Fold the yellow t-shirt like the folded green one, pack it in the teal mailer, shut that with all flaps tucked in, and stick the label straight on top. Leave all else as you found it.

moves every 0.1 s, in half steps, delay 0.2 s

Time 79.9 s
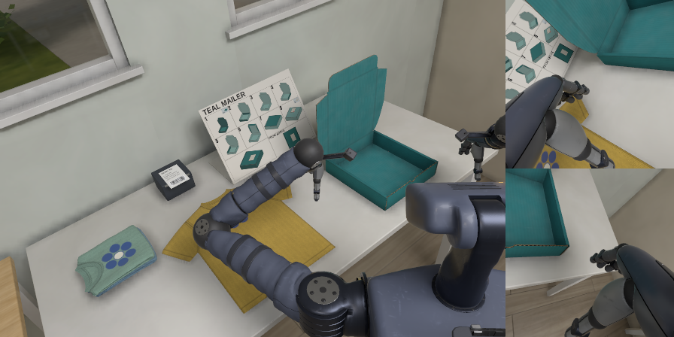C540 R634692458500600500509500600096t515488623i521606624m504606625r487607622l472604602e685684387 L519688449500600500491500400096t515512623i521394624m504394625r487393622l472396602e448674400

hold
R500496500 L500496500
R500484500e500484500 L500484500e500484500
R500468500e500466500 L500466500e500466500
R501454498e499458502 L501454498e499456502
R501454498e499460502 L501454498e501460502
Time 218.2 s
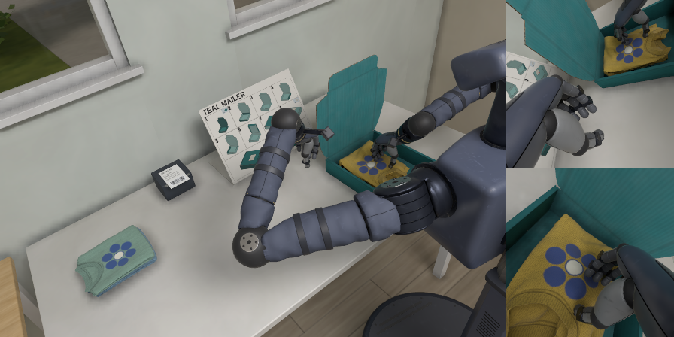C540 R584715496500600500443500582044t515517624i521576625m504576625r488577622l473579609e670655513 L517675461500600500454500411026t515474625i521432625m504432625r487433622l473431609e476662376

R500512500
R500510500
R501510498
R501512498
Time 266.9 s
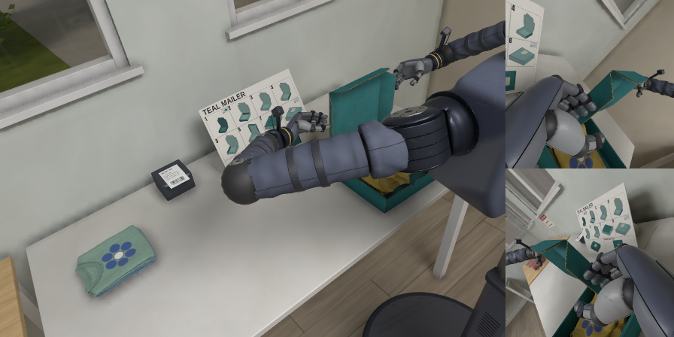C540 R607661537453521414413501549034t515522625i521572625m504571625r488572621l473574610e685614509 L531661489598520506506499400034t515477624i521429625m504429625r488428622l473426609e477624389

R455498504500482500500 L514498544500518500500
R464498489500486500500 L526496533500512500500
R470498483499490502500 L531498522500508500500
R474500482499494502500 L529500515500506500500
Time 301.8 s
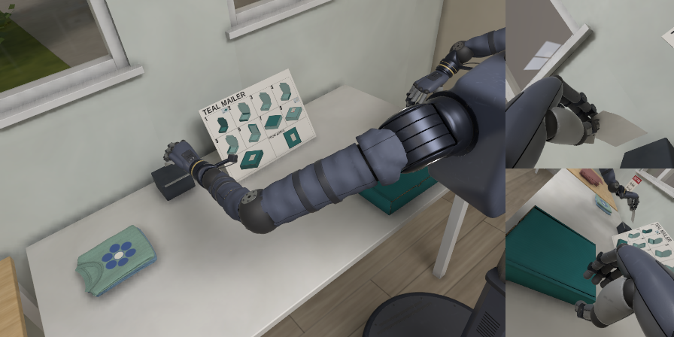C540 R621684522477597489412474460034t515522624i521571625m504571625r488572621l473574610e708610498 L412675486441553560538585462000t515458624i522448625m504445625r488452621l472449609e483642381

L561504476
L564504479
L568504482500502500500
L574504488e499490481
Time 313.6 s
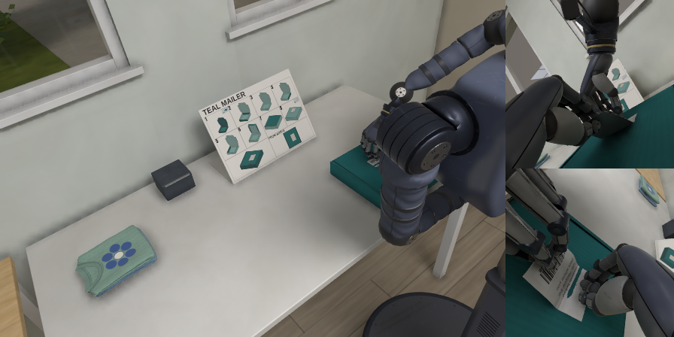C540 R579709499500600500416500446003t515538625i521555626m504556625r488556622l473559610e662615513 L591702483437553557537585462000t515459624i522448626m504445625r489444621l471442610e564687400

Lt500509500i500490500m500492500r500492500l500494499
L500500500t500514500i500488500m500490500r499490501l501492499
L501500498t500514500m500493500l500492500
Rt500500501i500501500 Lt500511500i499495500l501494500
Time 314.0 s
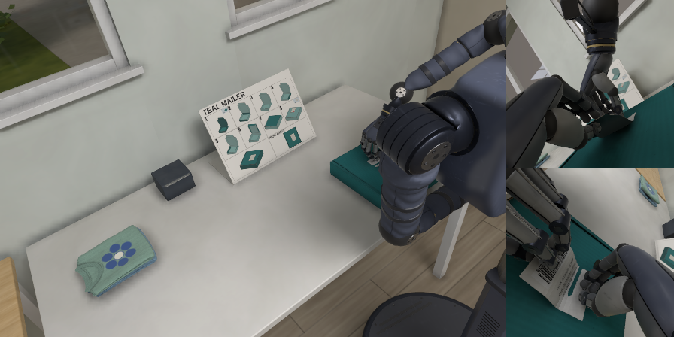C540 R579709499500600500416500446003t515538624i521555626m504556625r488556622l473559610e662615513 L591702483437553557537585462008t515464624i522443626m504440625r489440621l472438610e565687400

L503500497499502498500t501507500
L507498492499504496500t501503500
L509496484499504496500t501500500
L510494480497504495500t500498500
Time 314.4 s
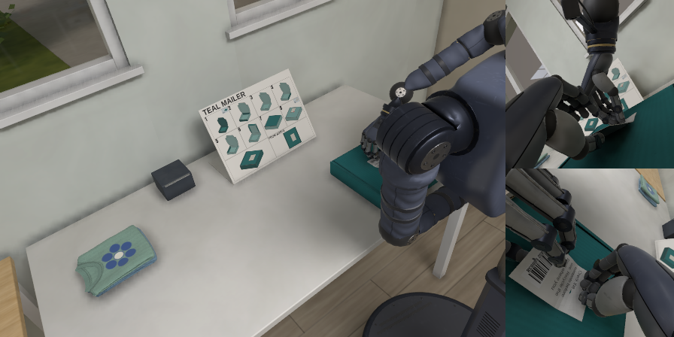C540 R579709499500600500416500446002t515538624i521555625m504555625r488556622l473559610e662615513 L591702483438553557537585462030t514478624i521433626m504433625r488432622l472430609e564687400

L511494478497504495500t499497500
Rt498498500 L511492478499504496500t499496500
Rt498497500 L510492480499504496500t499496500
L506494487
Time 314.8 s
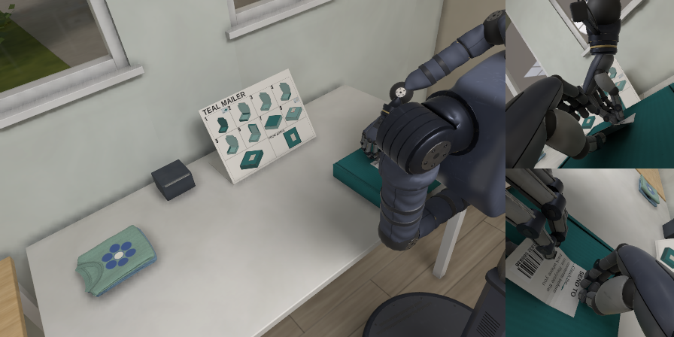C540 R579709498500600500416500446002t516539624i521556625m504556625r488556622l473559610e662615513 L593702480441556559539583460031t516479624i521433626m504433625r488432622l473430609e563688397

L502498494t499497500
hold
hold
Rt498498501
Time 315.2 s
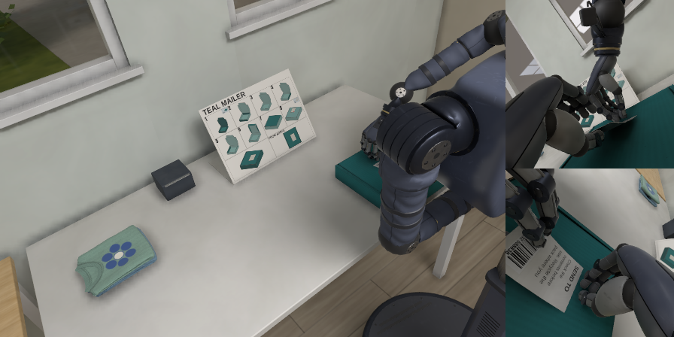C540 R579709498500600500416500446003t515538624i521556625m504556625r488556622l473559610e662615513 L595701476444558560540582458026t515474624i521433626m504433625r488432622l473430609e563688395

L500500500
R500502500
R502498501
R502492499 L499502502
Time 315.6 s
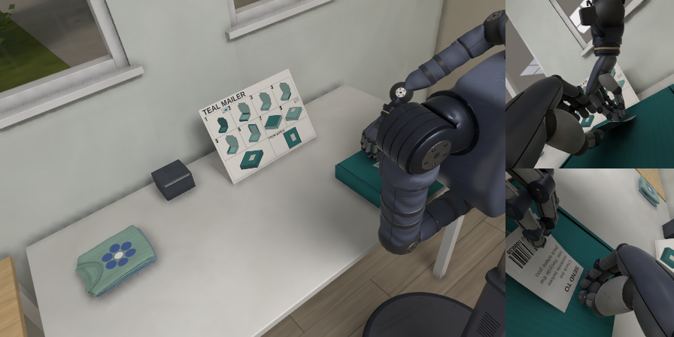C540 R579709498500600500416500446003t515538624i521556625m504556625r488556622l473559610e662615513 L595701476444557560540582458025t515473624i521433626m504433625r488432622l473430609e563688395

R503486497t500500499 L500504500
R504486493
R508488486501500498500t501501500 L500504500
R514492479 L500504500
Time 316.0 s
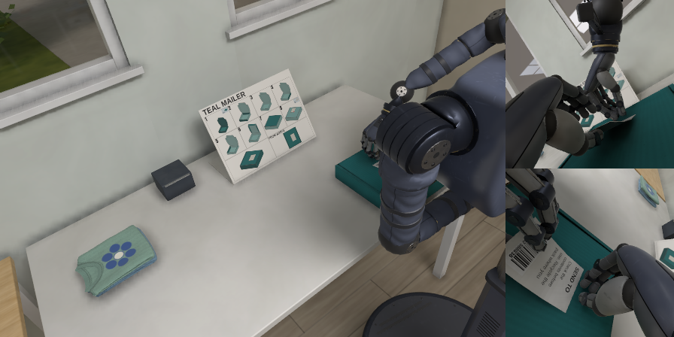C540 R579708498500600500416500446004t514537625i521556625m504556625r488556622l473559610e663614513 L595701476444558560540582458025t515473624i521433626m504433625r488432622l473430609e563688395

R521494471 L500504500
R524496467e508480500 L500506500
R521496471 L500506500t500501500
R515500477 L500504500
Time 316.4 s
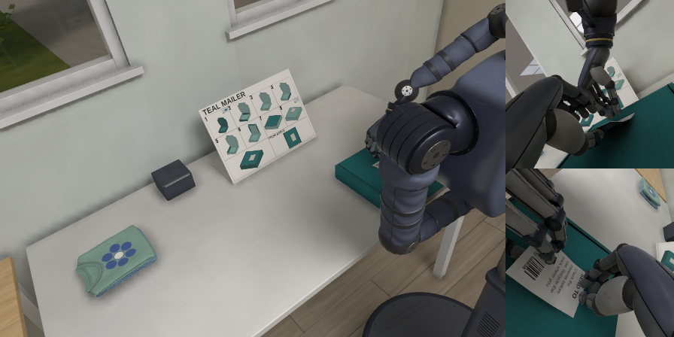C540 R582706495501600500416501446004t515537625i521556625m504556625r488556622l473559610e664610513 L595702476444557560540582458025t515473624i521433626m504433625r488432622l473430609e563688395

R509504484e511508499 L500504500
R505508491e511516499 L500504500
R506512493e511514499 L500504500t500500499
R503512497e509518498 L500504500
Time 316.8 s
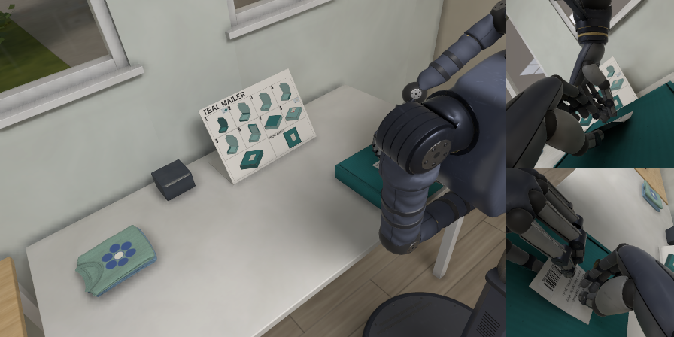C540 R586706489500600500416500446003t515538625i521556625m504556625r488556622l473559610e666608513 L595703476444557560540582458026t515474624i521433626m504433625r488432622l473430609e563688395

R501512498
R501508498
hold
L500500500t500500501
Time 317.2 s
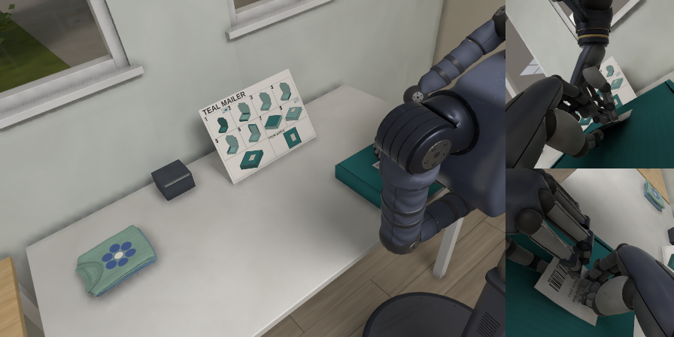C540 R587708488501600500416500446003t515538625i521556625m504556625r488556622l473559610e667612513 L595704476444557560540582458026t515474624i521433626m504433625r488432622l473430609e563688395

hold
hold
R500502500 Lt501499500
R500508500
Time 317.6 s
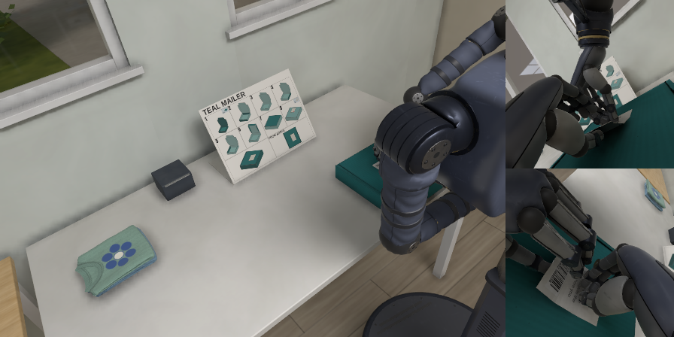C540 R587709487501600500416500446003t515538625i521556625m504556625r488556622l473559610e667612513 L595704476444558560540582458026t515474624i521433626m504433625r488432622l473430609e563688395

R500512500
R500514500
hold
hold
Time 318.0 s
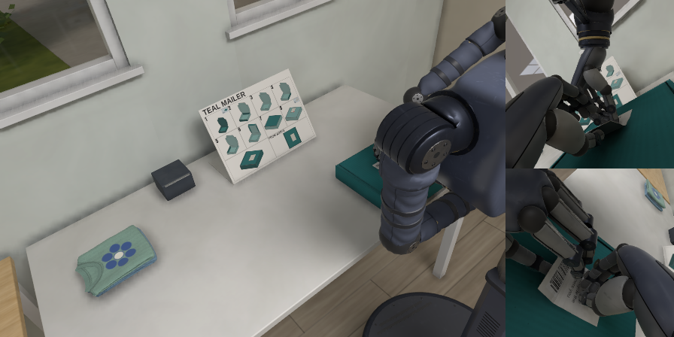C540 R587709487500600500416500446003t515537625i521555625m504556625r488556622l473559610e667613513 L595704476444557560540582458026t515474625i521433626m504433625r488432622l473430609e563688395

hold
R501512502i500502501
Rt500501499
hold
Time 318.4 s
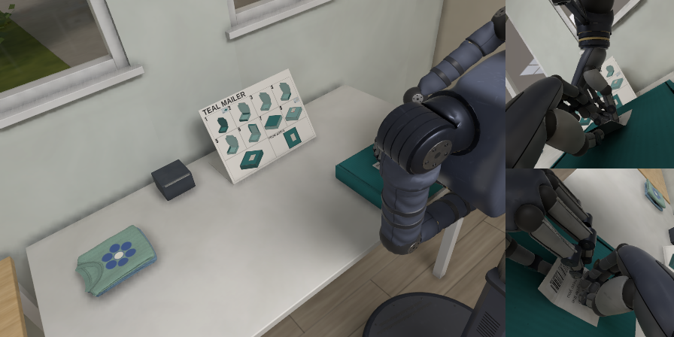C540 R587709487501600500416501446003t515537625i521555625m504556625r488556622l473559610e667613513 L595704476444557560540582458026t515474624i521433626m504433625r488432622l473430609e563688395

Ri500503501
Rt501501500
Ri500504501
hold
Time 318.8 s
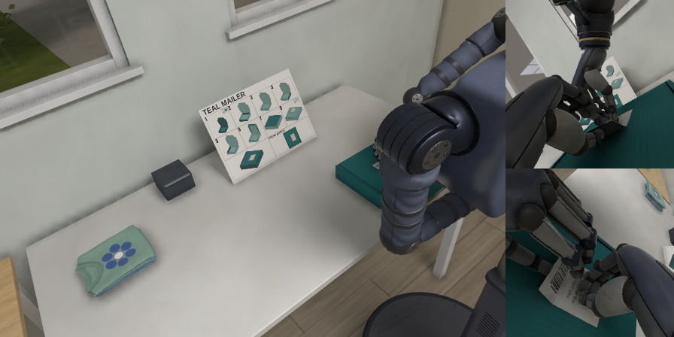C540 R587709487500600500416500445002t515538624i521554625m504556625r488556622l473559610e667613513 L595704476444557560540582458026t515474624i521433626m504433625r488432622l473430609e563688395

Ri500505501
hold
L500500500498502499500
R500512500 L501500498497502497500
L501500496
L503500497499500498500
Ri501505502 L504500495497500497500
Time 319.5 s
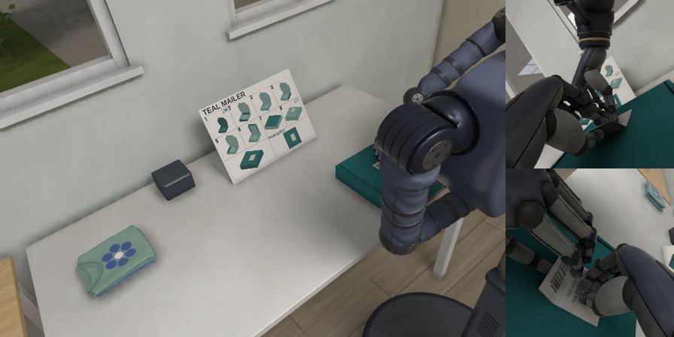C540 R587709487500600500416500446002t515538624i521555625m504556625r488556622l473559610e667613513 L595704476445559559540581457026t515474624i521433626m504433625r488432622l473430609e563688394

L504500495
L501500496497500497500
Rt500500501 L503500497497500497500
L504500495497500497500
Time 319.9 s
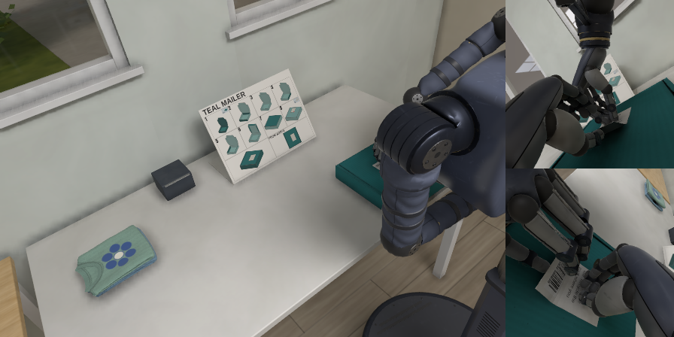C540 R587709488500600500416500446002t516538624i521555625m504556625r488556622l473559610e667613513 L596704475446560559541580456026t515474624i521433626m504433625r488432622l473430609e564688393

Ri500506502 L504498495
Rt499499500 L501498496497500497500
L501500496
Rt499498500 L501500496496500499500
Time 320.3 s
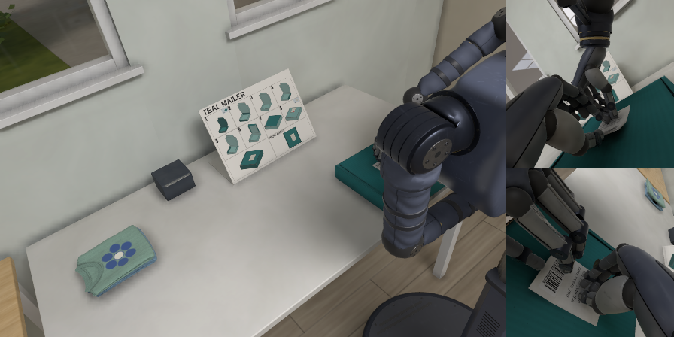C540 R587709488500600500416500446002t516539625i521555625m504556625r488556622l473559610e667613513 L597704473447563557543578454026t515474624i521433626m504433625r488432622l473430609e564688392

R502514501 L503500497
L502500499499500498500
R502512501 L501500498499500498500
Ri500507502
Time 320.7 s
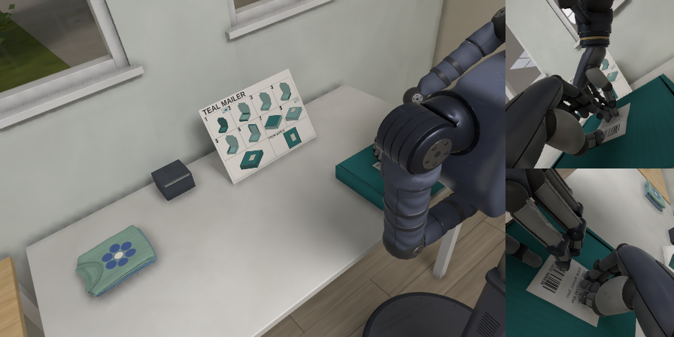C540 R587709487500600500416500446002t515538624i521555625m504556625r488556622l473559610e667613513 L598704472448565556544576452026t515474624i521433626m504433625r488432622l473430609e565688391

hold
hold
R501512502t499498500
R499512504
R496512507i501508501
